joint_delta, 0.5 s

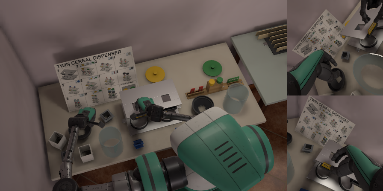R joints 47 3 -64 100 5 -89 71, 459 136 944, 10 18 -98, 99 0 10, 15, tips 15 32 124, 23 62 126, 6 62 126, -10 40 66, -22 39 60. L joints 56 88 -64 107 90 -43 -7, 467 376 947, -1 0 -100, -91 42 1, 7, tips 15 -31 124, 16 -63 126, 7 -43 74, -10 -40 66, -22 -39 60. Torso joints 301. Base. Camera -319 304 2464, 49 -12 -86, -27 -96 -2

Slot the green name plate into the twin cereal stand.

R491626575608572497444498t500500500i500499500m500499500r500500499l500500499 L499500499500500501500501t500500500i499500499m500500500r500500500l500500500 B500500500
